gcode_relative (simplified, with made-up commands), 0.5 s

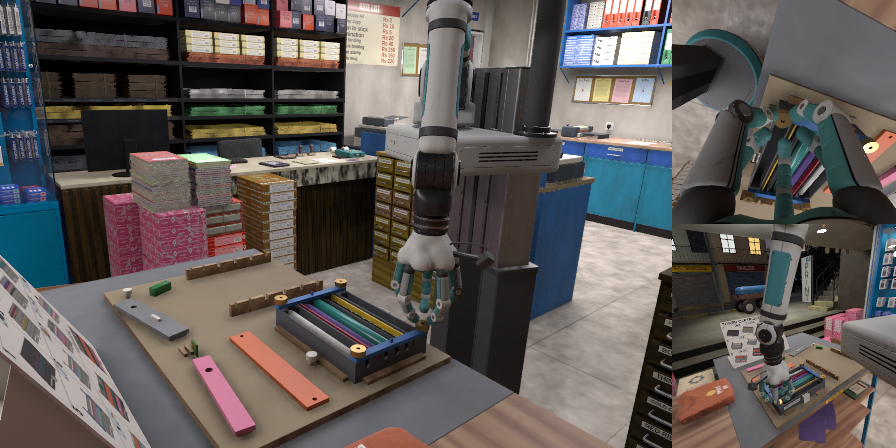R 283 371 98, 0 0 -100, 97 -25 0, 32, tips 0 -24 147, 23 -8 146, 15 19 146, -14 20 146, -24 -7 147. Base. Camera 689 1080 485, -30 -91 -27, -95 31 2

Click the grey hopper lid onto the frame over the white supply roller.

G91 G1 X0.0 Y-0.5 Z1.1 A0.0 B0.0 C0.0 S61.4
M100 (thumb) 0.0 -22.5 5.5
M100 (index) 31.0 -8.3 5.7
M100 (middle) 12.4 18.2 4.9
M100 (ring) -12.9 17.3 5.2
M100 (little) -29.5 -9.9 4.6
